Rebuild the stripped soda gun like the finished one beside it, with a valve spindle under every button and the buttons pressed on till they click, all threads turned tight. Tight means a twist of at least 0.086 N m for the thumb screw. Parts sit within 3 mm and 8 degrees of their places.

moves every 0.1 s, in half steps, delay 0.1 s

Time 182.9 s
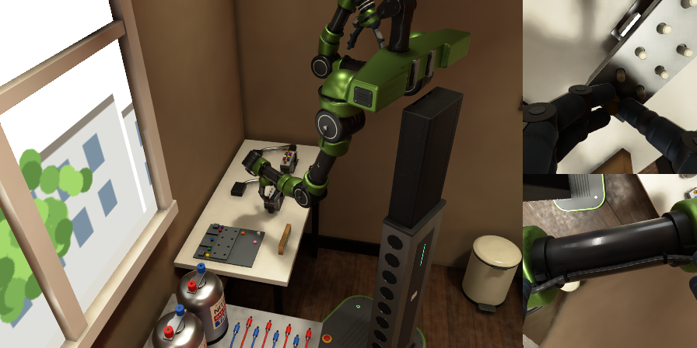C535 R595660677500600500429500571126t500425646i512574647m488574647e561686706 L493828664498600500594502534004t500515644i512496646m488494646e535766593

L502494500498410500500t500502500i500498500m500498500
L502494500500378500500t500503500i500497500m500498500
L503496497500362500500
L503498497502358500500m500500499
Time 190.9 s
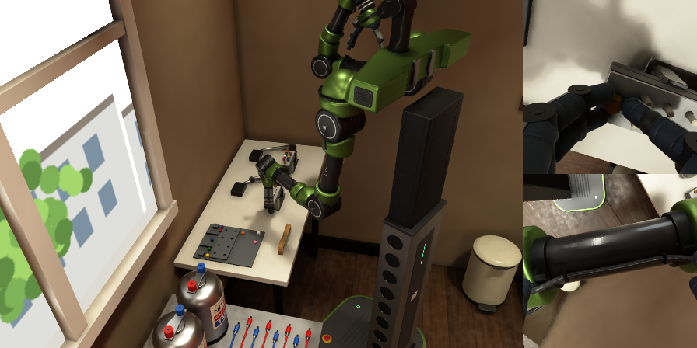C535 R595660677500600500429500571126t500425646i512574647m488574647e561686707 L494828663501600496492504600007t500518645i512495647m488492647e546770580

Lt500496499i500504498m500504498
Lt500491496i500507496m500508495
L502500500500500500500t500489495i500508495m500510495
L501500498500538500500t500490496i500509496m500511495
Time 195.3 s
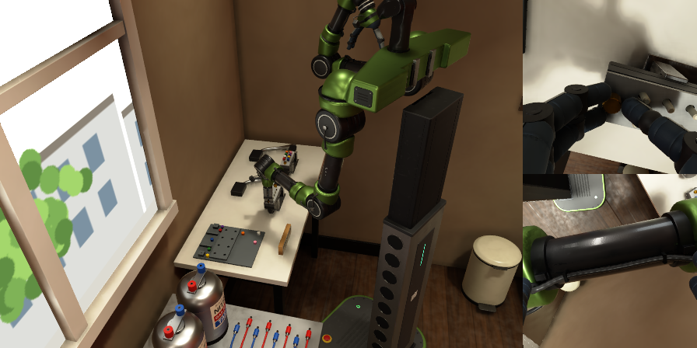C535 R595660677500600500429500571126t500425646i512574647m488574647e561686707 L494828664501600496500504600007t500517645i512493647m488491647e546770581

L500502500503428503500t500499499i500503498m500502499
L500502500502466501500t500494497i500506497m500506497
Lt500489495i500509495m500510494
L501500498500522500500m500510495
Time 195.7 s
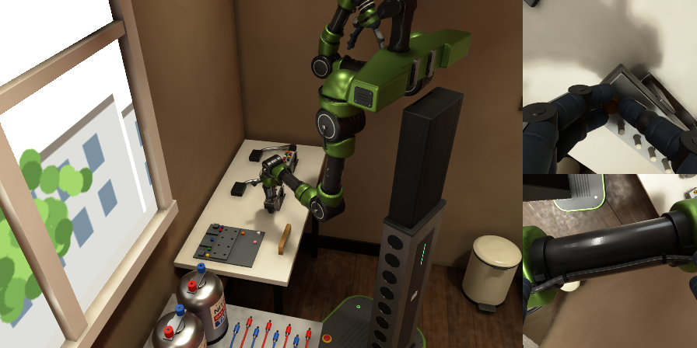C535 R594660677500600500429500571126t500425646i512574647m488574647e561686707 L494828664501600498460503591004t500515645i512495646m488493647e549771578

L501500498500566500500t500489496i500509496m500511495
L501498498500606500500t500491497i500508497m500509497
L500498498500630500500t500492497i500507497m500507497
L500498498502640500500t500491497m500508497
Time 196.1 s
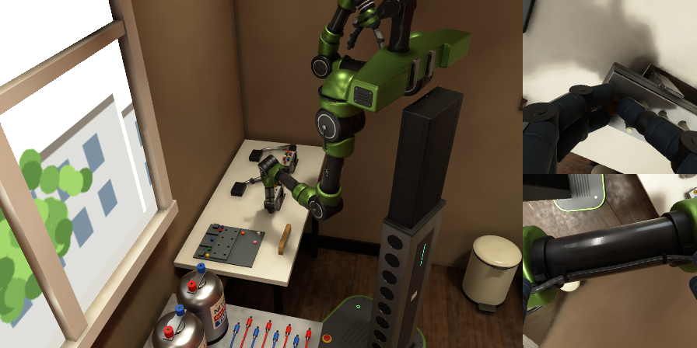C535 R595660677500600500429500571126t500425646i512574647m488574647e561686707 L494828664500600497487503599003t500514644i512496646m488494646e548771579

L500498498502646500500t500489496i500508496m500509496
L500498500501646498500t500488495i500509496
L500498500501646498500
L500498500501624496500
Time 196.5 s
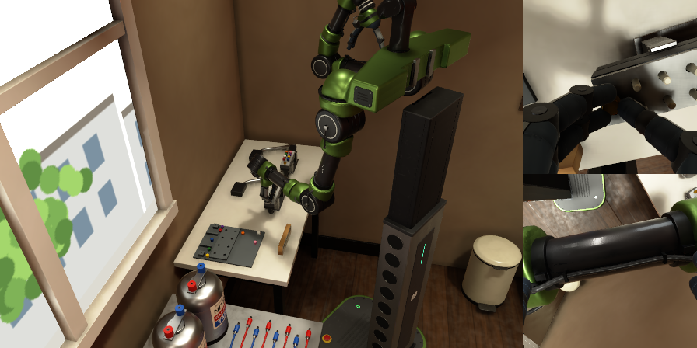C535 R595660677500600500429500571126t500425646i512574647m488574647e561686707 L493828664497600497562504579002t500515645i512496646m488494646e541769586

L500498498501580496500
L500498498500540498500
hold
hold
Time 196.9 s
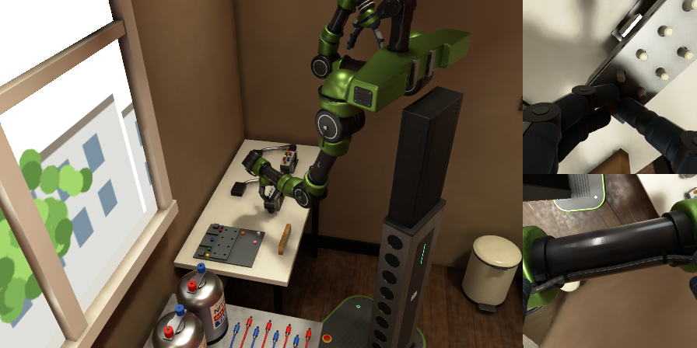C535 R594661677500600500429500571126t500425646i512574647m488574647e561686706 L493828664498600500594502535001t500515644i512498645m488494646e535766592

hold
L501496498t500491497i500505498m500507497
L501496498500492500500t500497499i500502499m500503499
L502494500500454500500t500501500i500499500m500499500
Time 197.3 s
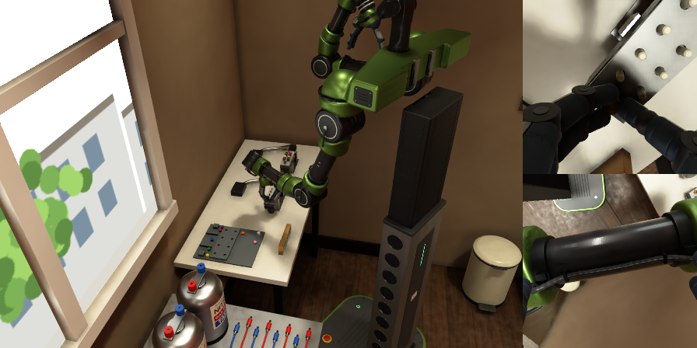C535 R595660677500600500429500571126t500425646i512574647m488574647e561686706 L493828664498600499594503534002t500515644i512498646m488494646e535766593

L501494498500410500500t500502500i500498500m500498500
L501494498500378500500t500503500i500496500m500497500
L503496497500362500500t500503500m500498499
L504498499500358500500i500497500
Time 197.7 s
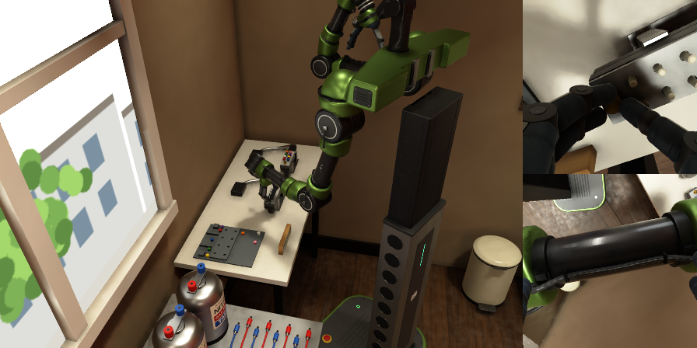C535 R594660677500600500429500571126t500425646i512574647m488574647e561686706 L493828664498600497567503575007t500517645i512496645m488491647e539768588

L504502499502356501500t500498501i500501501m500505500
L502502501502358501500m500504500
L502502501502366501500m500505500
L500500502502402501500m500502499
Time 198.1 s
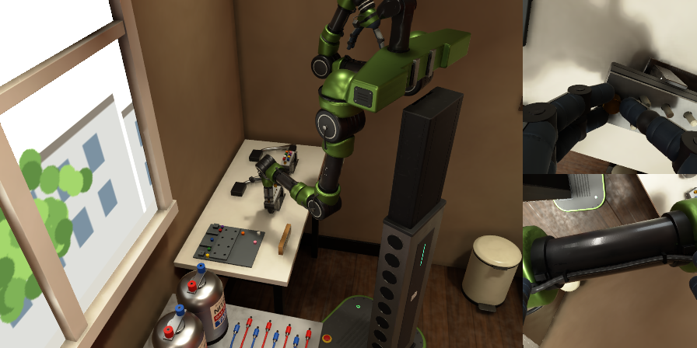C535 R595660677500600500429500571126t500425646i512574647m488574647e561686707 L494828664501600496491504600005t500516645i512495646m488492647e546770580

L500502500t500495498i500504498m500506497
L502502500t500491496i500507496m500510495
L504502499500500502500t500489495i500508496m500512494
L503500497500538502500t500489495i500508496m500513494
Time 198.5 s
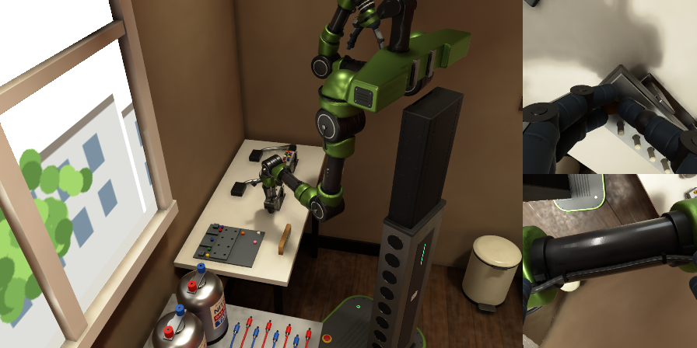C535 R594660677500600500429500571126t500425646i512574647m488574647e561686707 L493828664501600498460503591003t500514644i512497645m488492647e549771578

L503500497500582500500t500490496i500507497
L501500498500618500500t500491496i500505498m500512495
L501500498500636500500t500490496
L500500498502644500500t500489496i500505498
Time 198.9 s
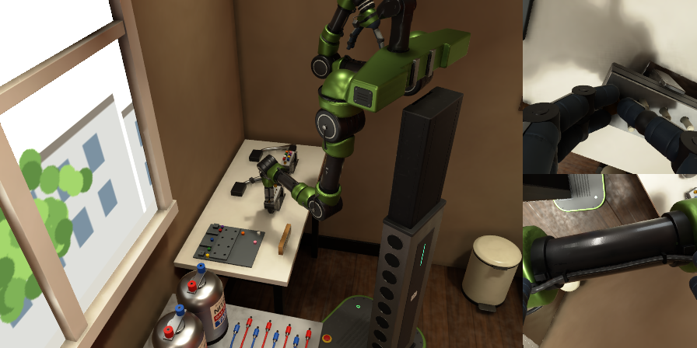C535 R594660677500600500429500571126t500425646i512574647m488574647e561686707 L493828664500600496494504600001t500515644i512499645m488494646e547771579

L500500500501646498500i500507497
L498500500501646498500m500508497
L498500500501642498500
L498500500501608498500
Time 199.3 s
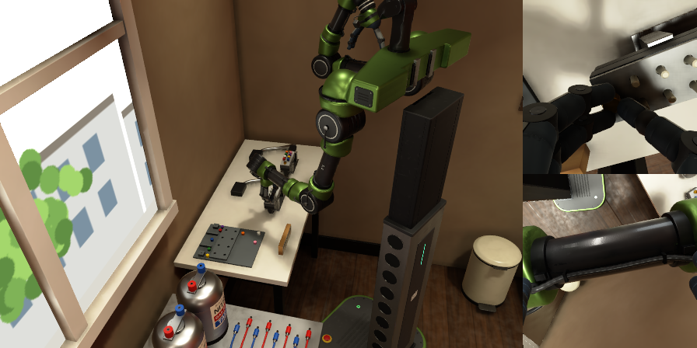C535 R595660677500600500429500571126t500425646i512574647m488574647e561686707 L494828664497600498575504566001t500515644i512495646m488499645e540769587

L498498500501564498500i500512494m500503498
L498498500500528498500i500511495m500503498
hold
hold
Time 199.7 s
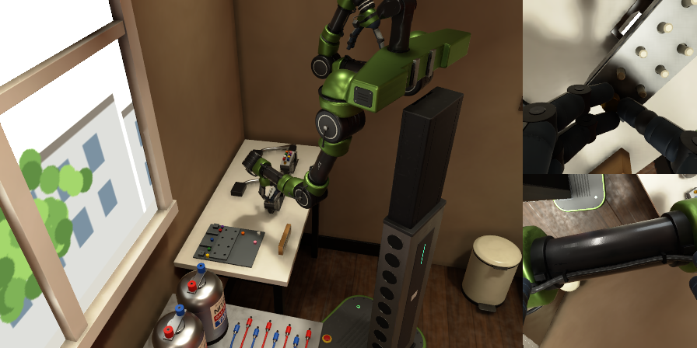C535 R594660677500600500429500571126t500425646i512574647m488574647e561686706 L494828664498600500594502534000t500514644i512494647m488502643e535766592

hold
L500490500t500493497i500507497m500501499
L500482502500496500500t500499500i500501500m500501500
L500478502500482500500t500501500i500499500m500498500
L500476500500464502500t500503500i500498499m500497500
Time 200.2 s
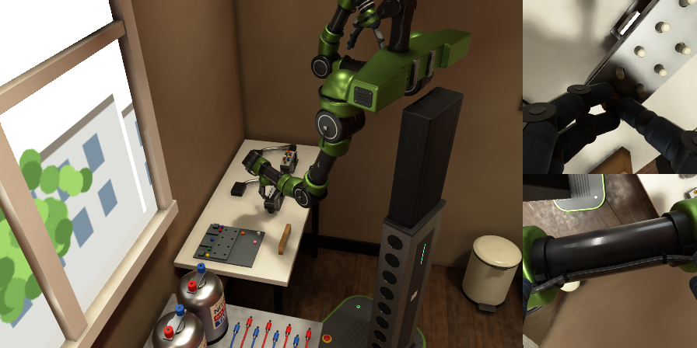C535 R594661677500600500429500571126t500425646i512574647m488574647e561686707 L494828664498600499594502534000t500514644i512494647m488502643e535766593

L500484500500438502500t500505500i500496500m500496500
L503494497500414500500t500504501i500490500m500487502
L503500497500388500500t500501501m500487503
L501502498500372500500t500499501i500494500m500489503
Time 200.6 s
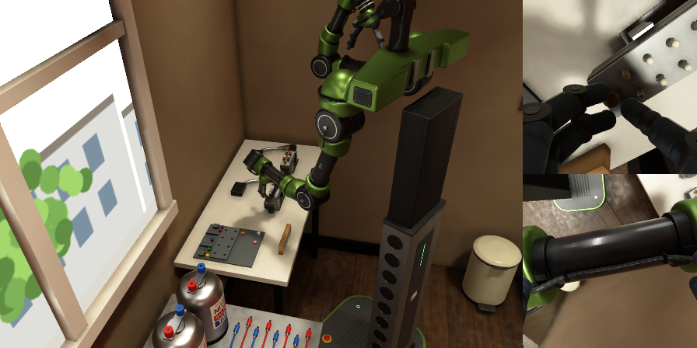C535 R594660677500600500429500571126t500425646i512574647m488574647e561686707 L493825664498600499584503554005t500517644i512491647m488499643e538768589

L501502498500362500500m500493502
L502504500502362501500
L500508502502388501500
L499514502504420501500t500496500i500504500m500504500
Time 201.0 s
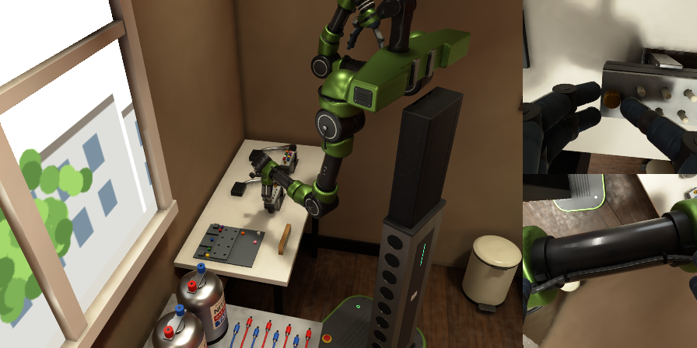C535 R594660677500600500429500571126t500425646i512574647m488574647e561686707 L493826664500600496517504598015t500517645i512484647m488485646e545770581

L500514500502454501500t500495500i500505500m500505500
L500512498t500495500i500505500m500505500
L501506498t500495500i500505500m500505500
L501504498500498500500t500501500i500505500m500500499
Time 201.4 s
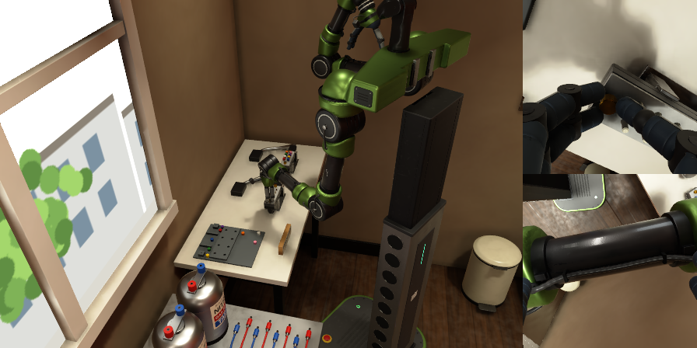C535 R595660677500600500429500571126t500425646i512574647m488574647e561686707 L493828664500600497481503598008t500513646i512488647m488488647e548771579

Li500505500
L503502495500508500500t500498499i500501499m500503499
L503502495500548500500t500492497i500504498m500507498
L501502498498592500500t500486495i500508496m500512497
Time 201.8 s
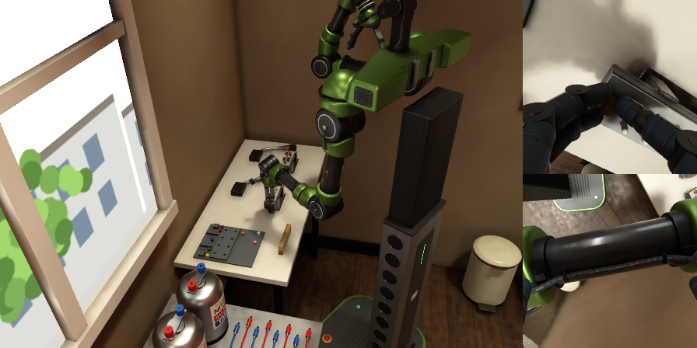C535 R595660677500600500429500571126t500425646i512574647m488574647e561686707 L493828664500600498480502598006t500513645i512493647m488488646e548771578

L501504498498626500500t500482492i500510495m500513495
L502504500500640498500
L501504498501646498500
L499502496501644498500i500501500m500512495
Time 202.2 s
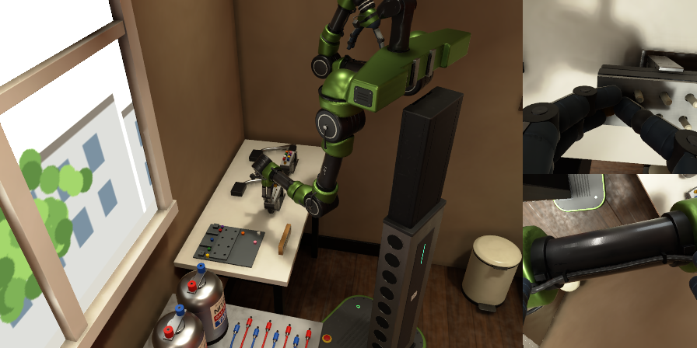C535 R595661677500600500429500571126t500425646i512574647m488574647e561686707 L493828665498600496538504592000t500511645i512501642m488490646e543770583

L497500497501622498500
L497502497501594498500
L498502499501558498500
hold
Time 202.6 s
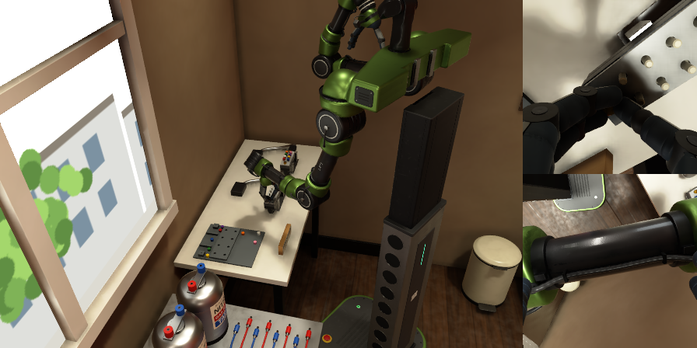C535 R595661677500600500429500571126t500425646i512574647m488574647e561686707 L494828665497600499589503546000t500512645i512501642m488492646e536767591

L497502497500514498500
hold
hold
hold
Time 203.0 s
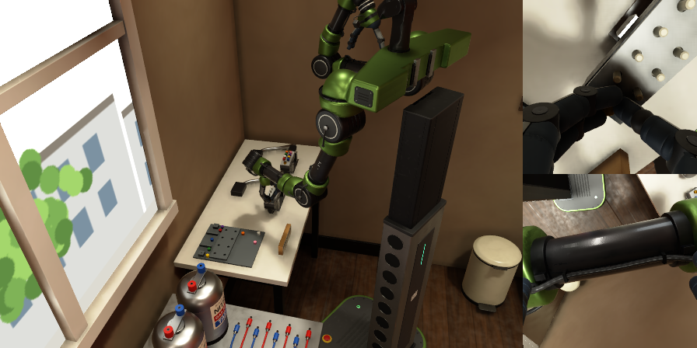C535 R595661677500600500429500571126t500425646i512574647m488574647e561686706 L494828665498600499594502534000t500512645i512501642m488491646e535766593

L497490497500500500500t500492497m500506498
L499482494500496500500t500501500i500500501m500501500
L499476494500484502500t500502500i500498500m500499500
L499476496500466502500t500503500i500496500m500497500
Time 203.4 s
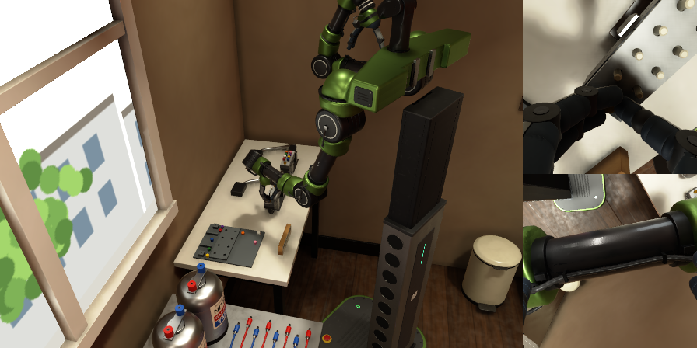C535 R595661677500600500429500571126t500425646i512574647m488574647e561686707 L494827664498600499593503536000t500513645i512501643m488490647e535766593

L501486498500440500500t500505500i500492501m500494500
L501494498500414500500t500503500i500488502
L503500497500390500500i500489503m500496500
L502502500502372501500i500491502
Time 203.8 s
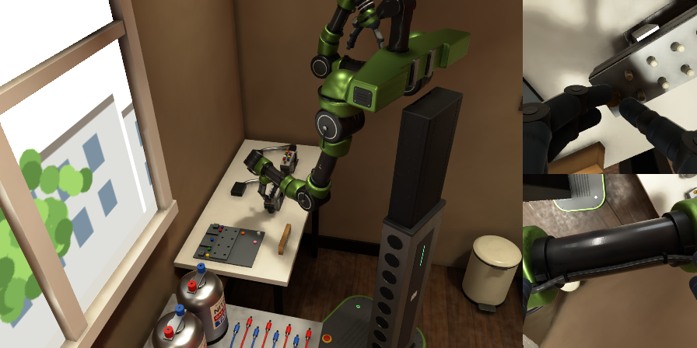C535 R594660677500600500429500571126t500425646i512574647m488574647e561686706 L493825664498600497575503566011t500516645i512492644m488486646e538768589

L502502500502362501500i500494502
L502504500502362501500t500501500
L500508500504388501500
L500514500504420501500t500497501i500503501m500504500
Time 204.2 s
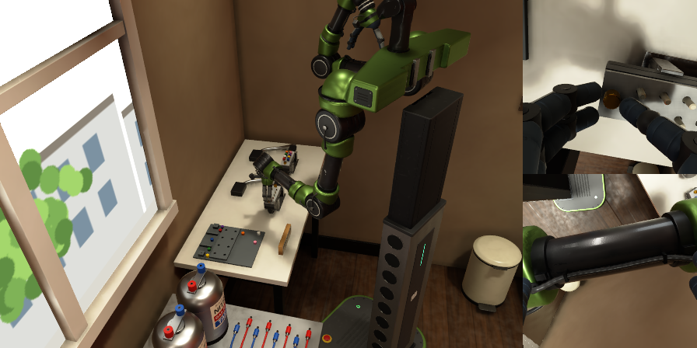C535 R595660677500600500429500571126t500425646i512574647m488574647e561686707 L493826664500600496508504600015t500517645i512485646m488484647e545770581

L500514500502454501500i500504500m500505500
L500510500t500496500i500505500m500505500
L501506498500492500500t500494500i500505500m500505500
Lt500500499i500505500m500501500
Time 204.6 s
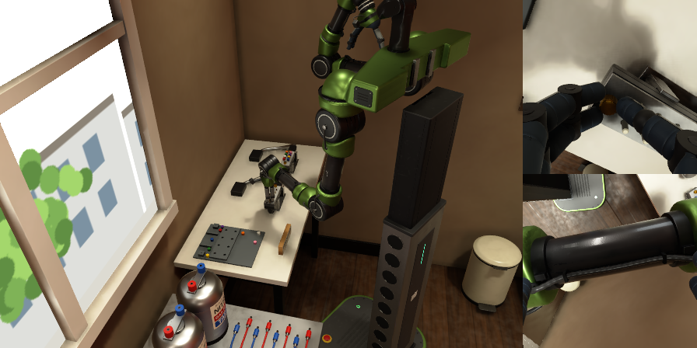C535 R594660677500600500429500571126t500425646i512574647m488574647e561686707 L493828664500600498481502598008t500514646i512489646m488488647e548771578

Li500505500
L503502495500510500500t500501499i500505500m500500499
L501502498500548500500t500493498i500503498m500506498
L501502498498592500500t500486495i500506496m500510496
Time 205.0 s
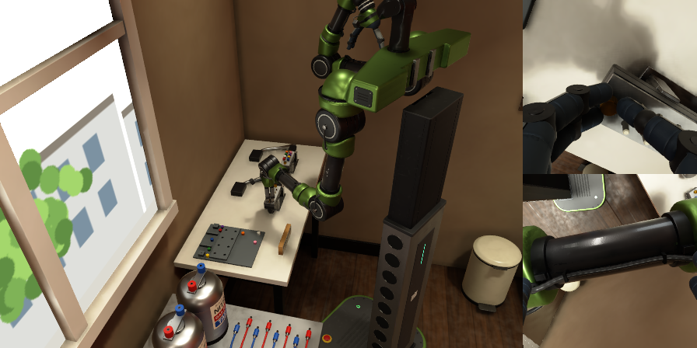C535 R595660677500600500429500571126t500425646i512574647m488574647e561686707 L493828664500600498483502599006t500514645i512494647m488488647e548771578

L502504500500624500500t500481492i500509494m500514494
L502504500500640500500m500512495
L501502498501644498500t500484493i500505498m500512495
L499502496501642498500
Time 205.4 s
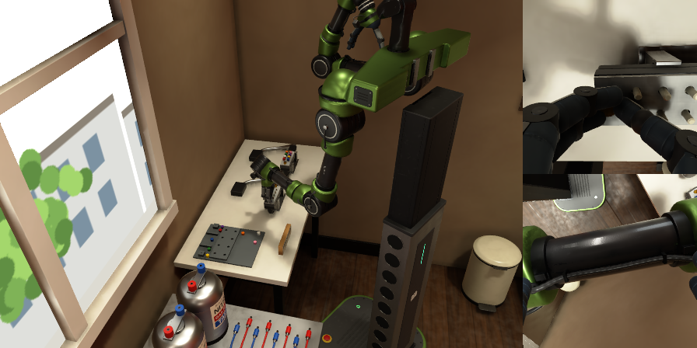C535 R595661677500600499429500571126t500425646i512574647m488574647e561686707 L494829665498600497548504588000t500511645i512501642m488490646e543770583

L499500496501622498500i500502500
L498500499501594498500i500501500
L498500499500558498500
hold
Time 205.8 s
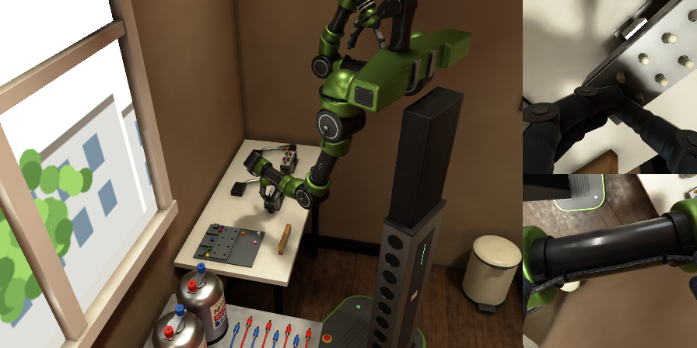C535 R595660677500600500429500571126t500425646i512574647m488574647e561686707 L494829664497600499591503542000t500512645i512501642m488491646e536767591

hold
L495502497t500484493i500503499m500509496
hold
hold
L497490497t500492497i500501499m500505498
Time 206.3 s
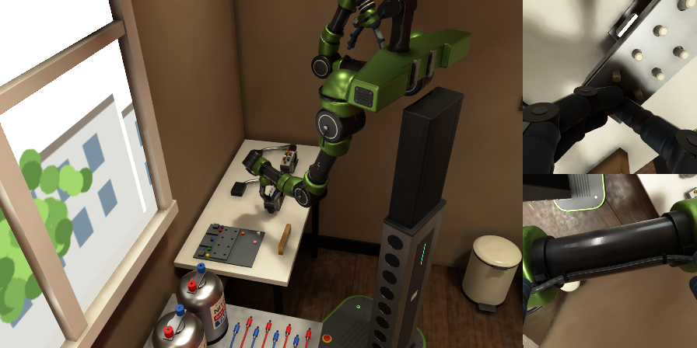C535 R595660677500600500429500571126t500425646i512574647m488574647e561686706 L494829664498600499594502535000t500512645i512501642m488491646e534766593

L497480495t500500499i500500501m500500501
L497476495t500502500i500498501m500499500
L497476497t500503500i500496501m500497500
L501480498503502503500t500505501i500490502m500494500
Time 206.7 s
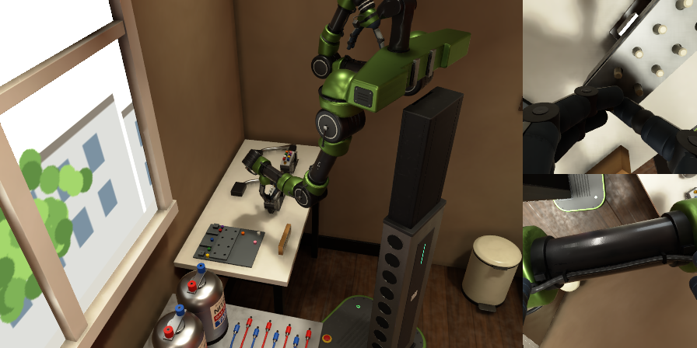C535 R595661677500600500429500571126t500425646i512574647m488574647e561686707 L494827664498600499594502534000t500512644i512502642m488491646e535766593

L504478499505502505500t500503501i500488503
L504476499508508506500i500489503m500496500
L504474501510514508500i500492502
L505476503513524511500i500495502
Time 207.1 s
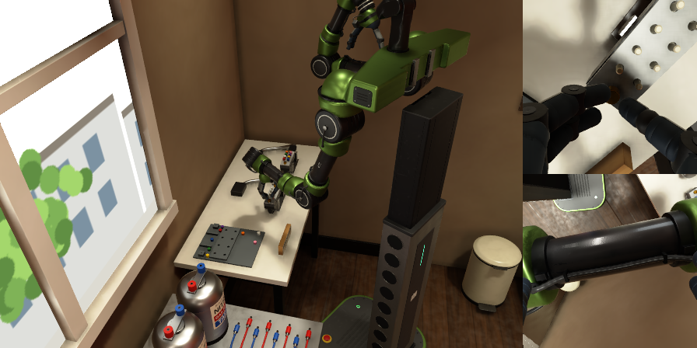C535 R594660677500600500429500571126t500425646i512574647m488574647e561686706 L493823664496600501594504533011t500516645i512490645m488486646e536767591

L506480507518532514500
L507484511519536516500i500498501
L507486513519540518500
L508490515518542520500
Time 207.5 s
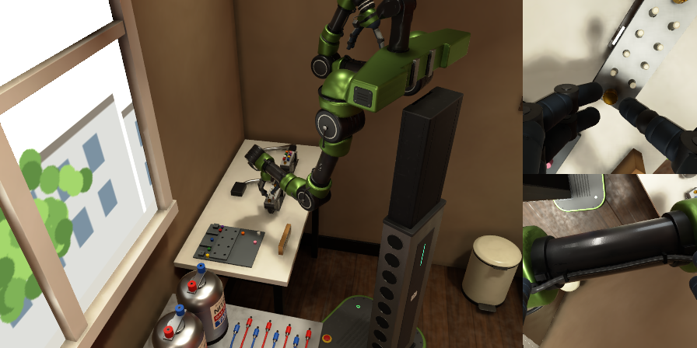C535 R594660677500600500429500571126t500425646i512574647m488574647e561686707 L494820666489599511598508518014t500516645i512486647m488485646e538768589

L508492516518544520500
L509494518516544521500
L511498520514544521500
L509500520512544522500
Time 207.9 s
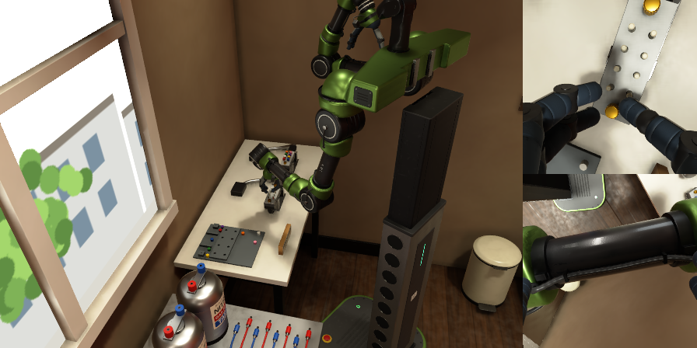C535 R595660677500600500429500571126t500425646i512574647m488574647e561686707 L495818669483595525598519495014t500516645i512485647m488485646e541768588

L509500520510544522500
L509498520508544523500
L509498520506544523500
L509500520504544524500
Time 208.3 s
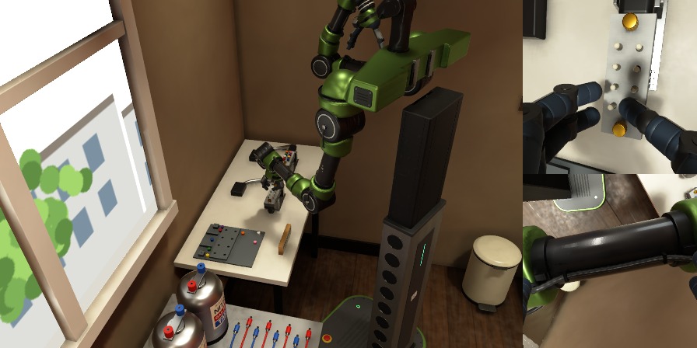C535 R594660677500600500429500571126t500425646i512574647m488574647e561686707 L496818673478591535591532472014t500516645i512485647m488485646e542769587

L510500522502544524500
L508500523500544523500
L508498523495544522500
L508498523493544520500
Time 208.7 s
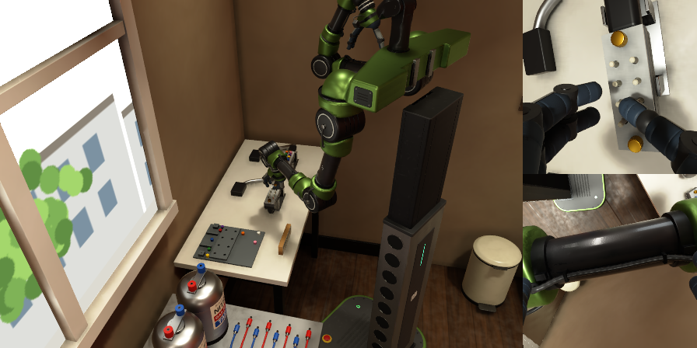C535 R595660677500600500429500571126t500425646i512574647m488574647e561686707 L497819677476587542576544452014t500516645i512485647m488485646e543769588

L510498524491546521500
L510498524491546521500
L510498524491546521500
L508498523491544521500
